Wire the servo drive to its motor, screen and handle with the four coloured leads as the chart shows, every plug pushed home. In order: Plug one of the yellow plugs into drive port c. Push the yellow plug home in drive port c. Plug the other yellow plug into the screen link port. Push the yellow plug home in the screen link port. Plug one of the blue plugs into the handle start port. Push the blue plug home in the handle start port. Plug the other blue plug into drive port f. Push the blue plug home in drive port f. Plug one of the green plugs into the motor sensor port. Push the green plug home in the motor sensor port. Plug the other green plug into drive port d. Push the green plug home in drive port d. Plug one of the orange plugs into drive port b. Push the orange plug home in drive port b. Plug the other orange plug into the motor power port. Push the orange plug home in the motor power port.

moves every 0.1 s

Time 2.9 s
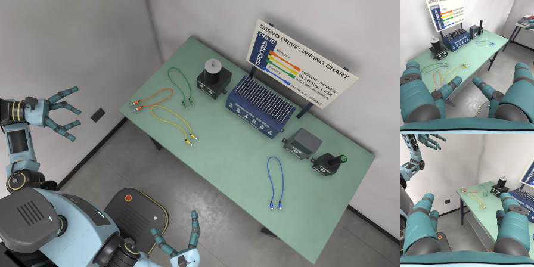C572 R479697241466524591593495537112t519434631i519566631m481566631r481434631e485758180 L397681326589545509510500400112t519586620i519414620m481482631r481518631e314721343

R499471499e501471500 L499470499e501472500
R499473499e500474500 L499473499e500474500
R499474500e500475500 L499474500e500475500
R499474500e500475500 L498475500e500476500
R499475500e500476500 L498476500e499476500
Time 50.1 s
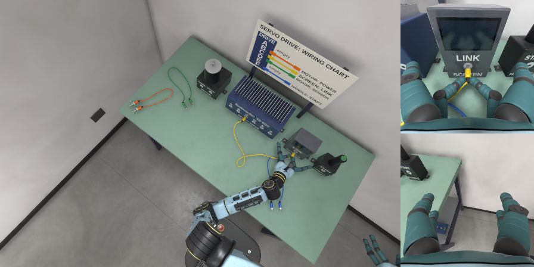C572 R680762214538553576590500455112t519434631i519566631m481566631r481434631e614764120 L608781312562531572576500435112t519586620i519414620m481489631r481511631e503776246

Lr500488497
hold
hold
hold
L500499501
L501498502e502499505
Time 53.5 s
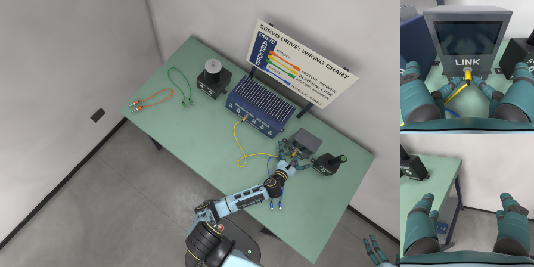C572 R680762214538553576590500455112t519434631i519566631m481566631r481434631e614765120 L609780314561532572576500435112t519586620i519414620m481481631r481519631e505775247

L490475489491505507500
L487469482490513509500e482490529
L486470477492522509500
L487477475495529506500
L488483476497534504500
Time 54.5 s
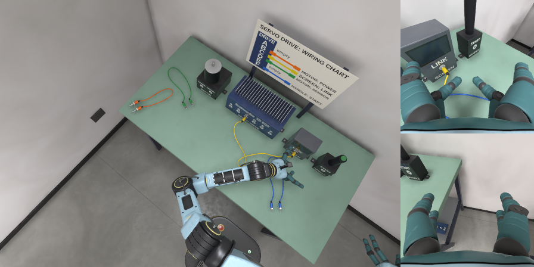C572 R680761214538553576590500456112t519434631i519566631m481566631r481434631e614764120 L601766295587548511512501401112t519586620i519414620m481481631r481518631e481759272

L490492479499535501500
L491494478499535501500
L492495478499535500500
L492497476499536500500
L492498475500536499500
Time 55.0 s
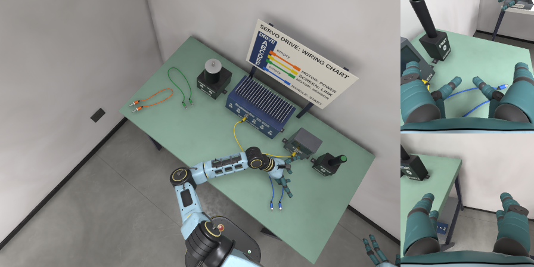C572 R680761214538553576590500455112t519434631i519566631m481566631r481434631e614764120 L598765285581549468463500407112t519586620i519414620m481481631r481518631e480751280

L492501475500536500500
L493503474500536500500
L493505474500536500500
L494506473500536500500
L493508473500536500500
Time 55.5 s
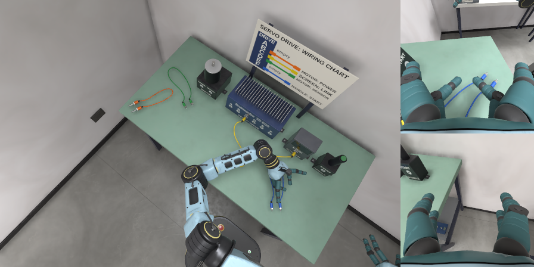C572 R680761214538553576590500455112t519434631i519566631m481566631r481434631e614764120 L594767274556549433423500436112t519586620i519414620m481481631r481518631e492752282

L493509473500536500500
L493512472500535500500
L494515473499534500500
L495526475494530499500
L496537478489524498500
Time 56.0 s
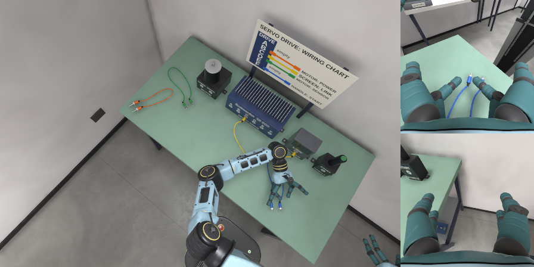C572 R680762214538553576589500455112t519434631i519566631m481566631r481434631e614764120 L591774263519545413402500479112t519586620i519414620m481481631r481518631e508752282

L497543483486515497500
L498541488486507497500
L498528493490503498500
hold
L499505499499500500500
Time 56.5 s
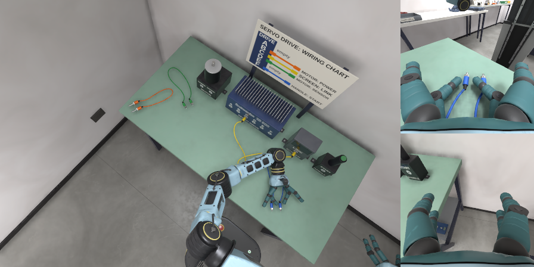C572 R680762214538553576590500455112t519434631i519566631m481566631r481434631e614764120 L590786259511530405401500489112t519586620i519414620m481481631r481518631e518755276

hold
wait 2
L499500499
L500502498
L501504497
L502505496500499500500
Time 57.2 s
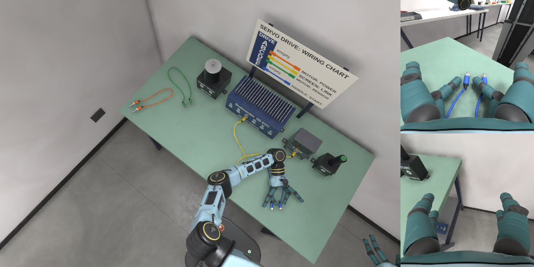C572 R680762214538553576590500455112t519434631i519566631m481566631r481434631e614764120 L591787259511531406401500489112t519586620i519414620m481481631r481518631e518756276

L502505497
L500506498
L499505499
L499505499
L499504499
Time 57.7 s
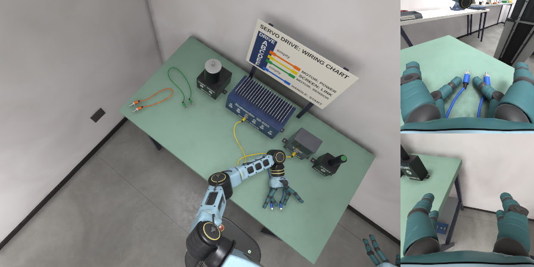C572 R680762214538553576590500455112t519434631i519566631m481566631r481434631e614764120 L592790258512531406401500488112t519586620i519414620m481481631r481518631e519756275

L499504500
L499503500
L499504500
hold
L499499500
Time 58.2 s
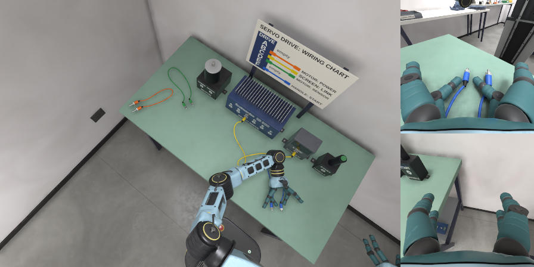C572 R680761214538553576590500455112t519434631i519566631m481566631r481434631e614764120 L592791258512531406401500488112t519586620i519414620m481481631r481518631e520756275

Lm500501501
hold
Lm500501502r500499500
L498500499
hold
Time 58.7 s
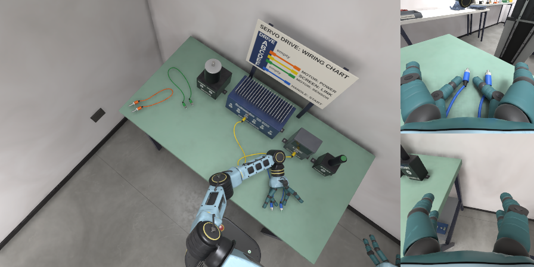C572 R680762214538553576590500455112t519434631i519566631m481566631r481434631e614764120 L592791258512531406401500488112t519586620i519414620m481482632r481518631e519756275

Lm500500499
L501500497m500500498
L503499495m500497498
L504499495m500496498r500501500
Lm500497498
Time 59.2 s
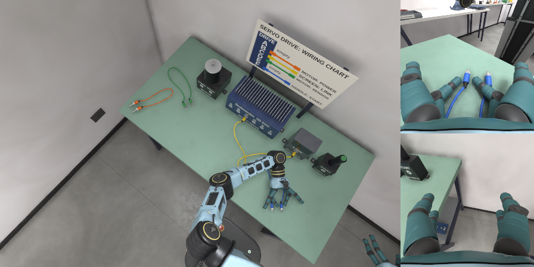C572 R680762214538553576590500455112t519434631i519566631m481566631r481434631e614764120 L593791257512531406401500488112t519586620i519414620m481481631r481518631e520756275

Lm500501500
Lm500502501
hold
hold
hold
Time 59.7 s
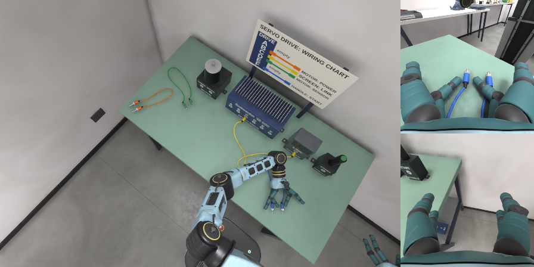C572 R680762214538553576590500455112t519434631i519566631m481566631r481434631e614764120 L593791257512531406401500488112t519586620i519414620m481481631r481519631e520756275

hold
hold
hold
Lm500508500r500491500
hold
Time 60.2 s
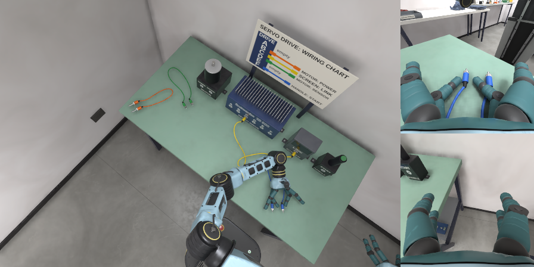C572 R680762214538553576590500455112t519434631i519566631m481566631r481434631e614764120 L593791257512531406401500488112t519586620i519414620m481482631r481518631e520756275

Lm500509500r500491500
Lm500507500r500494500
Lm500509499r500490498
Lm500510499r500489498
Lm500512497r500487496
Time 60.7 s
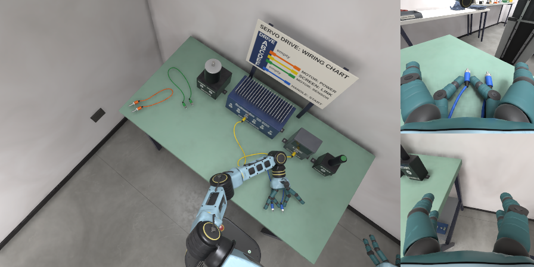C572 R680762214538553576590500455112t519434631i519566631m481566631r481434631e614764120 L593791257512531406401500488112t519586620i519414620m481487633r481512633e520756275

Lm500514495r500485494
Lm500516493r500484493
hold
hold
L499486498505500501500
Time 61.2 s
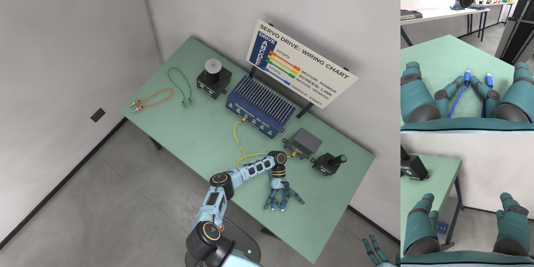C572 R680762214538553576590500455112t519434631i519566631m481566631r481434631e614764120 L593791257512531406401500488112t519586620i519414620m481488633r481512633e520756275

L499473498509499502500
L501460498513496502500
L502457500514491502500
L506464503511484502500
L508474505508477502500
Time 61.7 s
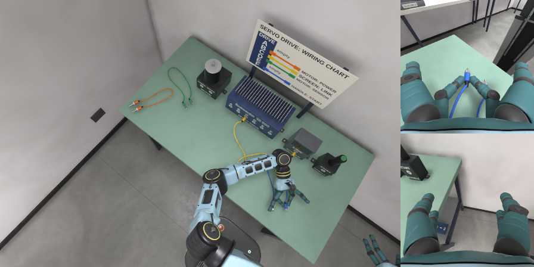C572 R680761214538553576590500456112t519434631i519566631m481566631r481434631e614764120 L594778257518547414402500479112t519586620i519414620m481488633r481512633e512755279

L511483507504473502500
L511487508503471501500
L512489509503471501500
L512490508503471501500
L512490508503471501500
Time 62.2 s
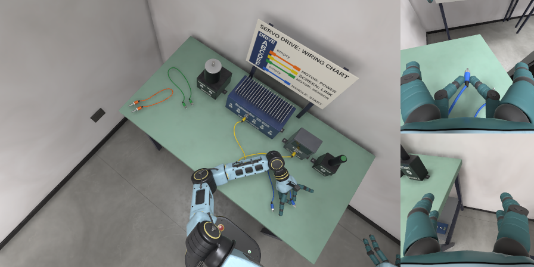C572 R680761214538553576590500456112t519434631i519566631m481566631r481434631e614764120 L600772260549553431418500442112t519586620i519414620m481488633r481512633e501756279

L513490508502470502500e479498500
L513491508502470502500
L513492509501470501500
L514494509501471500500
L514495509501471500500
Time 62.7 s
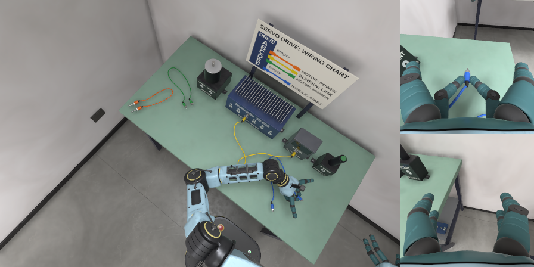C572 R680761214538553576590500455112t519434631i519566631m481566631r481434631e614764120 L607769265571557458449500414112t519586620i519414620m481488633r481512633e494755279

L515495509500470500500
L515496509500470500500
L515497509500470499500
L516498509500470498500
L516499509501470498500
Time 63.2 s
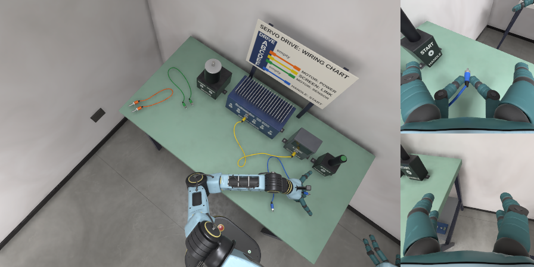C572 R680762214538553576590500455112t519434631i519566631m481566631r481434631e614764120 L614768269582556491489500401112t519586620i519414620m481488633r481512633e496759275

L516501509501470498500
L516502509501470498500
L517503510501469497500
L517503510501469497500
L517504509502469497500
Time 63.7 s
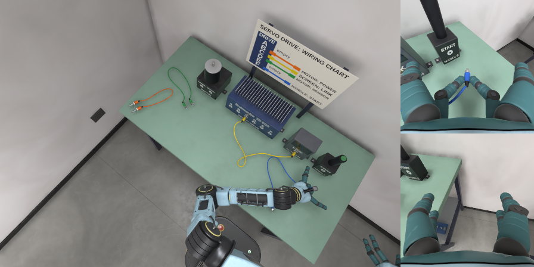C572 R680762214538553576590500455112t519434631i519566631m481566631r481434631e614764120 L621768274580553526531500405112t519586620i519414620m481488633r481512633e506768263

L517504508502470497500e537511468
L517504509503470497500e539506469
L517506509504470497500e540502471
L518508510505471496500e539498473
L518515512507476494500
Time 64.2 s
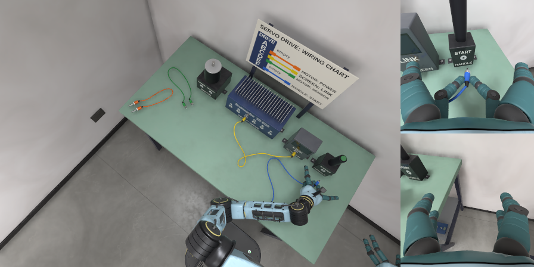C572 R680762214538553576590500455112t519434631i519566631m481566631r481434631e614765120 L629770279565548559567500426112t519586620i519414620m481488633r481512633e522771251

L517521514509483492500
L514525514511490491500
L510525513511496492500
L506519509508499495500
L502511504
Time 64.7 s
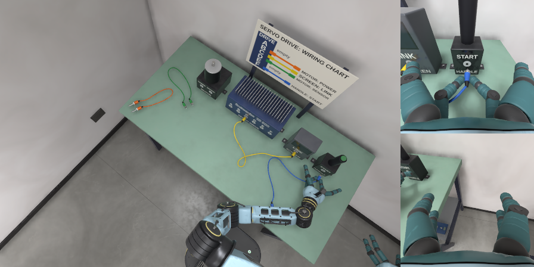C572 R680762214538553576590500455112t519434631i519566631m481566631r481434631e614764120 L635779285559532574578500437112t519586620i519414620m481488633r481512633e526770247

hold
hold
hold
hold
L499499501500499500500
L501499503500498500500
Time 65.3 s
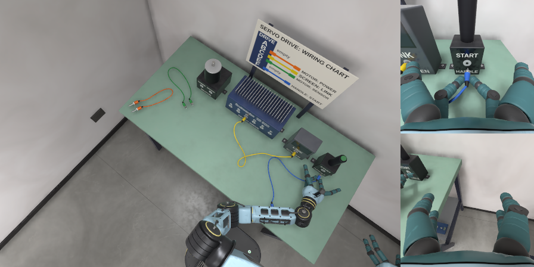C572 R680762214538553576590500455112t519434631i519566631m481566631r481434631e614764120 L635780285559531574578500438112t519586620i519414620m481488633r481512633e526770247

L502499505499497500500
L503499506499497500500
L503499506
L502499505500498500500
L502499505
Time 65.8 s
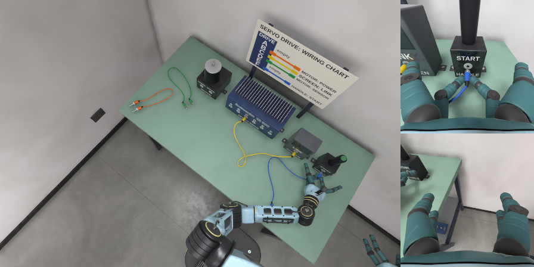C572 R680762214538553576590500455112t519434631i519566631m481566631r481434631e614764120 L637780288556532576580500440112t519586620i519414620m481488633r481512633e529769247

L502499505
L502499504
L502500504
L502500504
L503500505
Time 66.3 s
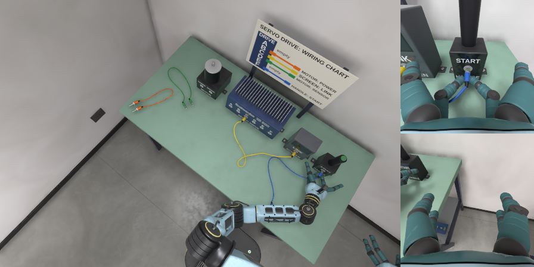C572 R680761214538553576590500455112t519434631i519566631m481566631r481434631e614764120 L638780289556532576581500441112t519586620i519414620m481488633r481511633e531768247

L503500506
L503500506
Lm500506497r500496498
Lm500508496r500494496
Lm500510495r500493496
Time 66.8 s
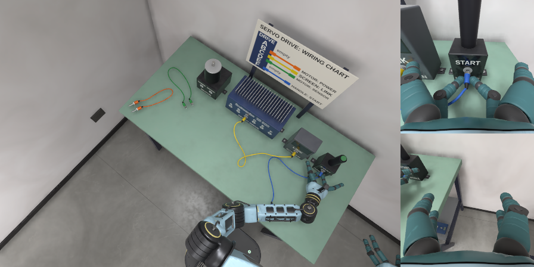C572 R680762214538553576590500455112t519434631i519566631m481566631r481434631e614764120 L639780290556532576581500441112t519586620i519414620m481488632r481512632e532767247

Lm500513494r500490495
Lm500516493r500487494
Lm500506496r500498497
Lm500501497r500504498
Lm500497498r500507498
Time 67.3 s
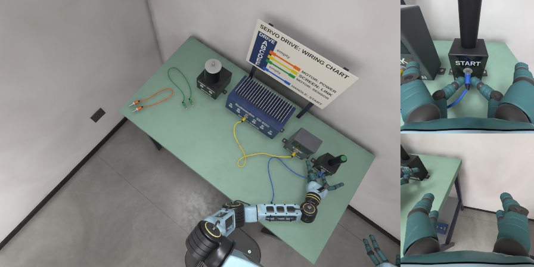C572 R680762214538553576590500455112t519434631i519566631m481566631r481434631e614764120 L640780291556532576581500441112t519586620i519414620m481488630r481515630e532767247

Lm500492500r500509499
Lm500488502r500509501
Lm500494502r500502502
Lm500499501r500498501
Lr500496501
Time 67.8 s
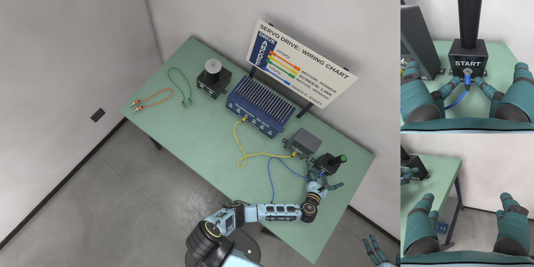C572 R680762214538553576590500455112t519434631i519566631m481566631r481434631e614764120 L640780291556532576581500441112t519586620i519414620m481480631r481520631e532767248

Lr500497500
hold
hold
L496500497
L494501494e495502502
L492502492e493503501
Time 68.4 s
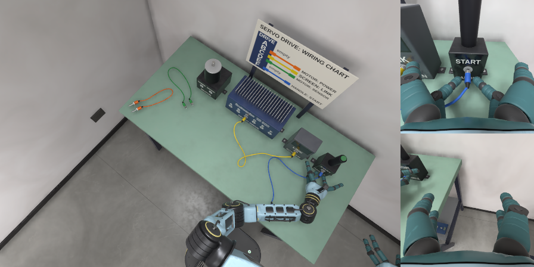C572 R680762214538553576590500455112t519434631i519566631m481566631r481434631e614765120 L639780290556532576581500441112t519586620i519414620m481482631r481519631e531768247

L493501492
L495501494
L497500496500501500500
hold
hold
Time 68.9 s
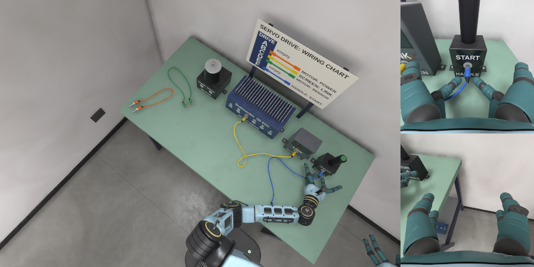C572 R680762214538553576590500455112t519434631i519566631m481566631r481434631e614765120 L637781288557532576580500440112t519586620i519414620m481482631r481518631e530768247

hold
Lm500508500r500492500
Lm500511498r500489499
Lm500512498r500489498
Lm500509498r500491498
Lm500508498r500491497
